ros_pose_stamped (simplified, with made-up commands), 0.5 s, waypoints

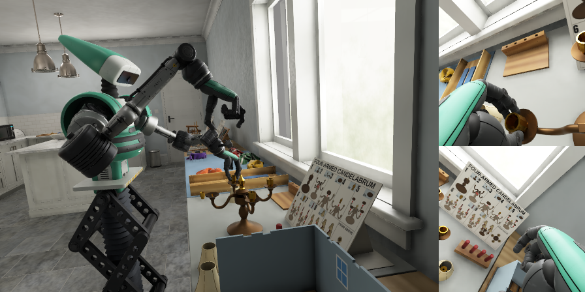R 436 -335 463, -1 0 -100, 98 18 -1, 40, tips 15 9 117, 15 85 118, 6 43 74, -10 40 66, -22 39 59. L 471 94 197, 0 -1 -100, -77 -64 0, 20, tips 14 -30 124, 24 -65 125, 6 -65 124, -10 -40 62, -21 -39 56. Base. Camera 396 -1133 538, 2 99 -16, 100 -3 -8
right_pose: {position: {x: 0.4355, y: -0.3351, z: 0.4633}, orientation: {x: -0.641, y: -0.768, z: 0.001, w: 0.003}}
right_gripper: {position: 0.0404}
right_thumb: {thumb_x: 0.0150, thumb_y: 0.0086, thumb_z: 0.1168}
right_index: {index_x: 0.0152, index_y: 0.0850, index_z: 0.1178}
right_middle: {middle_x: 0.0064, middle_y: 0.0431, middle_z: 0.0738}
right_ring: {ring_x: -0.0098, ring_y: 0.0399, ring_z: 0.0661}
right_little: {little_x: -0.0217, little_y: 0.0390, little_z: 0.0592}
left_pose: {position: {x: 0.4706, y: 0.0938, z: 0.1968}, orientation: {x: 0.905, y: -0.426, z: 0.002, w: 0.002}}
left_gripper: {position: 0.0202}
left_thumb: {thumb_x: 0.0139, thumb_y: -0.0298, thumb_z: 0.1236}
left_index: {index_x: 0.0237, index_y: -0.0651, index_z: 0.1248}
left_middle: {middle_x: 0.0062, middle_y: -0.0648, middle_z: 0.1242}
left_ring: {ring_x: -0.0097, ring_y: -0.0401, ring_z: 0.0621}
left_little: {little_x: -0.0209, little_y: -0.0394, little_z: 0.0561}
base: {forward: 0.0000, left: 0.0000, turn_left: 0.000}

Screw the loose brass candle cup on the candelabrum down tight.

right_pose: {position: {x: 0.4359, y: -0.3349, z: 0.4625}, orientation: {x: -0.639, y: -0.769, z: 0.000, w: 0.003}}
right_gripper: {position: 0.0406}
right_thumb: {thumb_x: 0.0149, thumb_y: 0.0085, thumb_z: 0.1168}
right_index: {index_x: 0.0152, index_y: 0.0845, index_z: 0.1178}
right_middle: {middle_x: 0.0064, middle_y: 0.0436, middle_z: 0.0734}
right_ring: {ring_x: -0.0098, ring_y: 0.0402, ring_z: 0.0659}
right_little: {little_x: -0.0214, little_y: 0.0390, little_z: 0.0589}
left_pose: {position: {x: 0.4708, y: 0.0946, z: 0.1967}, orientation: {x: 0.740, y: -0.672, z: -0.002, w: -0.001}}
left_gripper: {position: 0.0055}
left_thumb: {thumb_x: 0.0186, thumb_y: -0.0575, thumb_z: 0.1126}
left_index: {index_x: 0.0212, index_y: -0.0500, index_z: 0.1197}
left_middle: {middle_x: 0.0059, middle_y: -0.0520, middle_z: 0.1192}
left_ring: {ring_x: -0.0096, ring_y: -0.0411, ring_z: 0.0575}
left_little: {little_x: -0.0211, little_y: -0.0413, little_z: 0.0520}
base: {forward: 0.0000, left: 0.0000, turn_left: 0.001}
